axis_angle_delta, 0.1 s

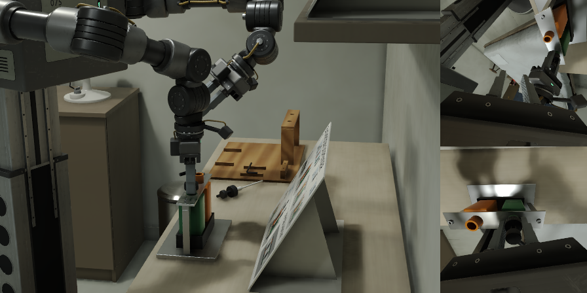R 499 -14 158, -1 0 -100, 62 -78 0, 32. L 443 95 318, -49 -58 -65, 87 -40 -30, 34. Camera 1508 -1240 733, -58 76 -29, 80 60 -1

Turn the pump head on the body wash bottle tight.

right position: 0.0 0.0 0.0; rotation: -0.01 -0.01 -1.00 29.5; gripper: 0.0
left position: 0.0 0.0 0.0; rotation: -0.37 -0.53 -0.76 0.1
